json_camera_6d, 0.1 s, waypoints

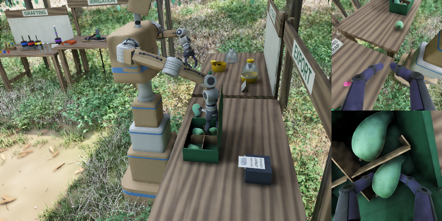R 270 118 1521, 13 87 48, 67 -43 60, 53, tips 0 -35 146, 0 35 146. L 209 -343 2076, 23 93 -28, -97 19 -17, 14, tips 0 15 146, 0 -15 147. Base. Camera 921, -9 -87 -49
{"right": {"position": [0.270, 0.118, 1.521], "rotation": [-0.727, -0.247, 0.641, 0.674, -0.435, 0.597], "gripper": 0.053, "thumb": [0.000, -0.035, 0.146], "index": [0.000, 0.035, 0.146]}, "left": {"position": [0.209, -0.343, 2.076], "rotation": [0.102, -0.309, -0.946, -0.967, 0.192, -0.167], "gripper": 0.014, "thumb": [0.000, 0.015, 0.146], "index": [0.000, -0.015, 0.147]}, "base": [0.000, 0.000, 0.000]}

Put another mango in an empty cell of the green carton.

{"right": {"position": [0.270, 0.126, 1.526], "rotation": [-0.728, -0.245, 0.641, 0.673, -0.434, 0.599], "gripper": 0.039, "thumb": [0.000, -0.032, 0.145], "index": [0.000, 0.029, 0.146]}, "left": {"position": [0.209, -0.342, 2.076], "rotation": [0.103, -0.311, -0.945, -0.967, 0.190, -0.168], "gripper": 0.014, "thumb": [0.000, 0.015, 0.146], "index": [0.000, -0.016, 0.147]}, "base": [0.000, 0.001, -0.001]}
